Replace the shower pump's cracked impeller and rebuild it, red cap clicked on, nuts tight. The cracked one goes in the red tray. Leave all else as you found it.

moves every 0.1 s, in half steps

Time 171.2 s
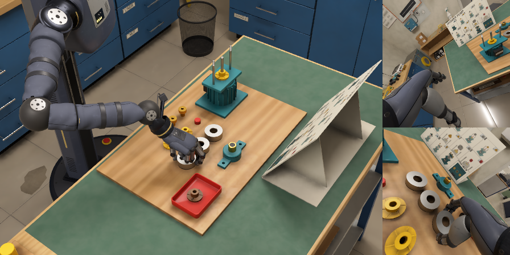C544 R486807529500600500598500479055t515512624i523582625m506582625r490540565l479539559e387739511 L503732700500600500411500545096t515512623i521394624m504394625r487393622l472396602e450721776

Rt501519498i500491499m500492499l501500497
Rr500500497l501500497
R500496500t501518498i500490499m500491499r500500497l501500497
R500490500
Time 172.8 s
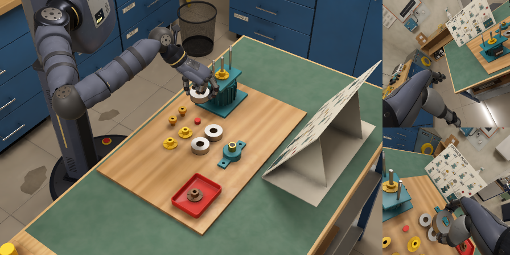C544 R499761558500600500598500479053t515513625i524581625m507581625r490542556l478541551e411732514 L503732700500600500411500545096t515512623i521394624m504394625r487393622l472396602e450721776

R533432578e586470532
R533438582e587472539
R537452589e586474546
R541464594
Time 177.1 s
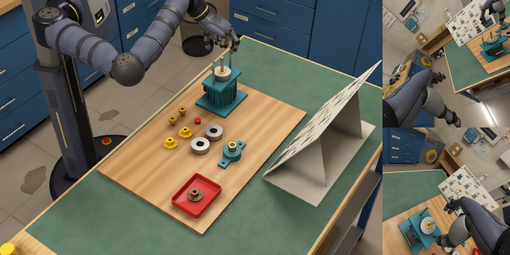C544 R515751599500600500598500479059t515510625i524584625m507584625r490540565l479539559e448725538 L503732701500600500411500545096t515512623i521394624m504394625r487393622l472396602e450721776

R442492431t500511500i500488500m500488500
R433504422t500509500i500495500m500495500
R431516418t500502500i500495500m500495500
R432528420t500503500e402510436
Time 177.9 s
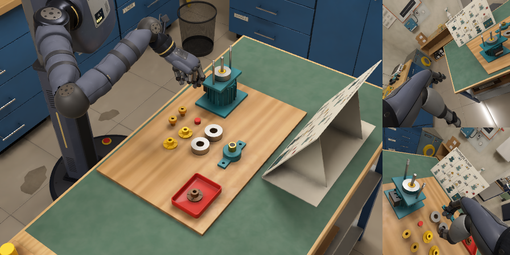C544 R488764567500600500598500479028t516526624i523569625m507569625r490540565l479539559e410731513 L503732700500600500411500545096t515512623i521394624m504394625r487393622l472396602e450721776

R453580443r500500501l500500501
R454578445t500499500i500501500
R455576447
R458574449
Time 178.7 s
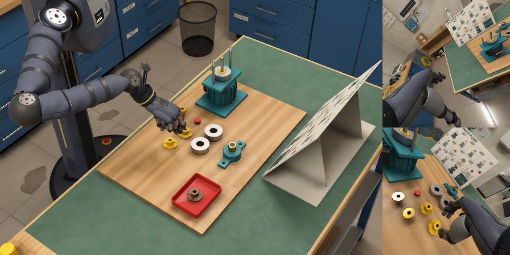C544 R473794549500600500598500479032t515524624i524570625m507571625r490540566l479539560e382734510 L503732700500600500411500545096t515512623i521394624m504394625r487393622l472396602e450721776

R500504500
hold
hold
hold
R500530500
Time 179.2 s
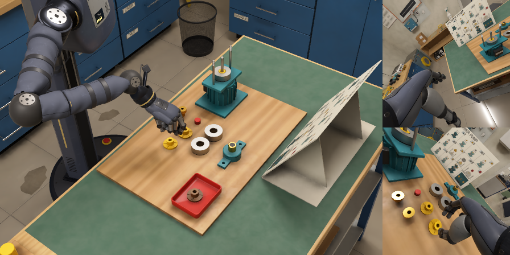C544 R473794549500600500598500479032t515524624i524570625m507571625r490540566l479539560e382734510 L503732700500600500411500545096t515512623i521394624m504394625r487393622l472396602e450721776

R499558498t500504500i500496500m500496500
R497554499t500505500i500495500m500495500
R497534499i500495500m500495500
R500518500t500504500i500495500m500495500
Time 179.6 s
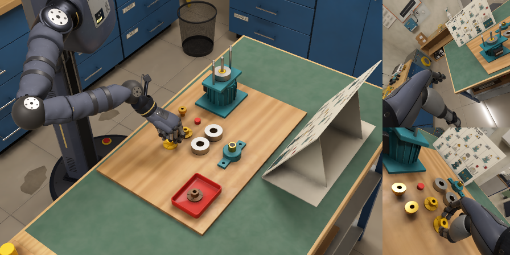C544 R473805549500600500598500479023t515528624i524565625m507566625r490540566l479539560e383737511 L503732700500600500411500545096t515512623i521394624m504394625r487393622l472396602e450721776

R500508500t500504500i500495500m500495500
R500504500i500495500m500495500
R500502500t500499500i500495500m500501500
Rt500501500i500499500m500499500
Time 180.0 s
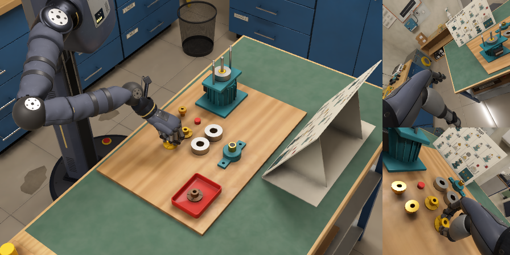C544 R473806549500600500598500479018t515529625i524560626m507563626r490540566l479539560e383738511 L503732700500600500411500545096t515512623i521394624m504394625r487393622l472396602e450721776

Rt500508498i499498499m499496498r500500499l500500499
Rt501512497i499497499m499494498r500500497l501500497
R500496500t501510497m500495498
R500490500t500510497i499496498m500495498r500500497l501501497
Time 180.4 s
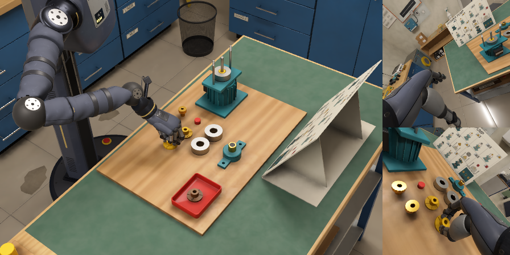C544 R473806549500600500598500479016t516531624i524560626m506563625r490540564l479539558e383738511 L503732700500600500411500545096t515512623i521394624m504394625r487393622l472396602e450721776

R500470500t500511497i499495498m500494498r500500497l501500497
R501448502r500500497l500500498
R506422508r500500497l500500498
R514404518r500501497l500500498e519476497
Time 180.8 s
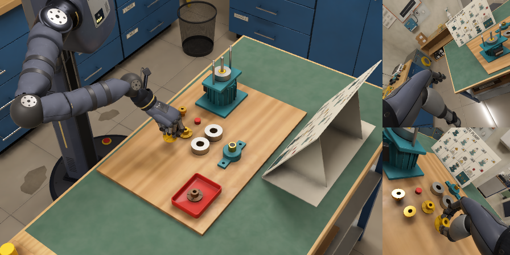C544 R474795550500600500598500479015t516531624i524560625m506563625r490540560l479540555e382735510 L503732700500600500411500545096t515512623i521394624m504394625r487393622l472396602e450721776

R527402531
R539410545t500513496i499494498m500493497r500501498l500501498
R545414553t501515496m500492497r500501498
R546414555t500511497i499495499m500493498
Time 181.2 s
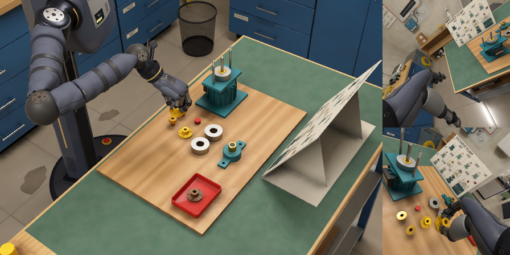C544 R481774558500600500598500479015t515531624i524560625m506563625r490541557l479540552e396733511 L503732700500600500411500545096t515512623i521394624m504394625r487393622l472396602e450721776

R545414553r499501499l500501499
R546416555m499493497r499501499e594478521
R548420559i499495498l500501499e596466529
R552426561e595468537
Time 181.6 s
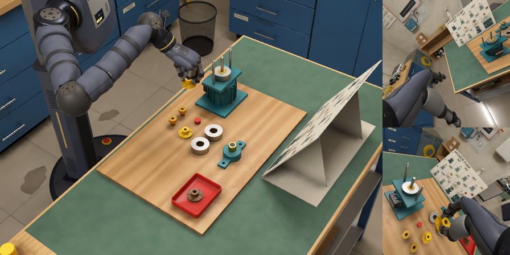C544 R491756571500600500598500479015t515531624i524560625m506563626r490542556l478542551e417728516 L503732700500600500411500545096t515512623i521394624m504394625r487393622l472396602e450721776

R558440569e599474548
R564456577e599474557
R569474582
R567488583
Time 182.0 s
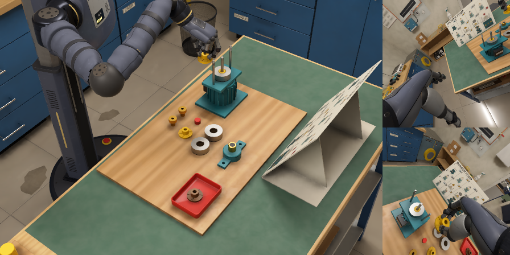C544 R505746587500600500598500479015t515531624i523560625m506562625r490542556l478542551e438723528 L503732700500600500411500545096t515512623i521394624m504394625r487393622l472396602e450721776

R561498575t500512496r500501500
R552502563t500514496i499494498m500492497
R536520544t500515496i499493498
R520534526t500516495m500491496
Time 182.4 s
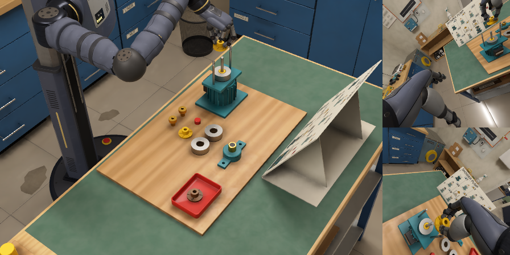C544 R517747601500600500598500479015t515531624i524559625m506562625r490543556l478542551e450722541 L503732701500600500411500545096t515512623i521394624m504394625r487393622l472396602e450721776

R509530509t500513496i499494498m500492497
R502516499t500511497i499496499m500494498
hold
Rm500493497
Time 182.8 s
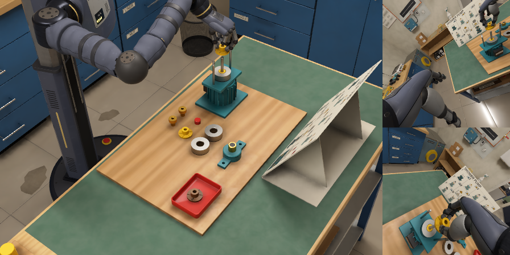C544 R518752602500600500598500479015t515531624i523560625m506563626r490543556l478542551e451725542 L503732700500600500411500545096t515512623i521394624m504394625r487393622l472396602e450721776

Ri499495498
hold
R500502500
R501516502
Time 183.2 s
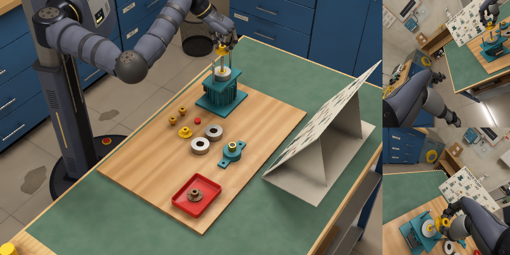C544 R518752602500600500598500479015t515531624i523559625m506562625r490543556l478542551e451725541 L503732700500600500411500545096t515512623i521394624m504394625r487393622l472396602e450721776

R500530504
R499528503
R500520500
R500516500e499500498
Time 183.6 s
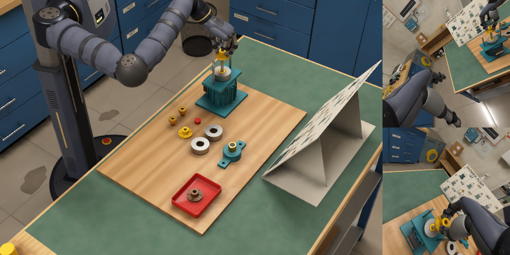C544 R518757603500600500598500479015t515531624i523559625m506562625r490543556l478542551e451728541 L503732700500600500411500545096t515512623i521394624m504394625r487393622l472396602e450721776

R498512501 Le498502501
R500506500
R500502500
hold
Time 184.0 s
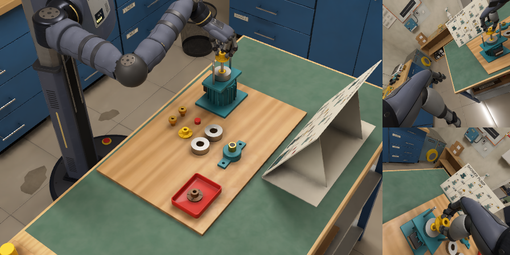C544 R518759603500600500598500479015t515531624i523559625m506562625r490543556l478542551e450727541 L503732700500600500411500545096t515512623i521394624m504394625r487393622l472396602e450721776

hold
R500524500
R500548500
R500554500
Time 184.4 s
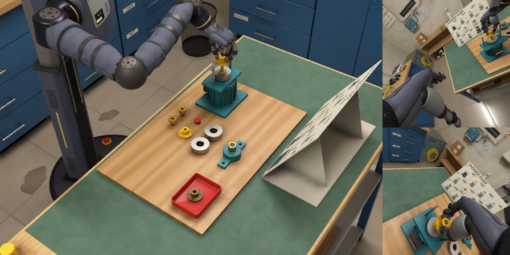C544 R518764603500600500598500479015t515531624i523559625m506562625r490543556l478542551e450730541 L503732700500600500411500545096t515512623i521394624m504394625r487393622l472396602e450721776

R499546498
R500534500
R500522500
hold
